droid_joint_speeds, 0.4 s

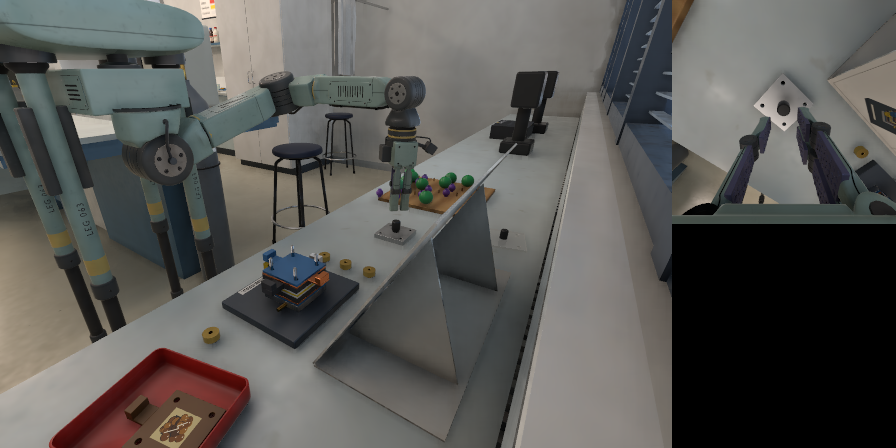R joints -86 108 90 91 71 90 -47, 642 340 98, -1 -1 -100, 67 -74 0, 33. Torso joints 563. Base. Camera 953 -372 386, -52 75 -42, 82 57 -1

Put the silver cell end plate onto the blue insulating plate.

[0.00, -0.07, 0.09, 0.02, 0.07, -0.09, -0.07, 0.72, 0.000, 0.000, 0.000, 0.000]
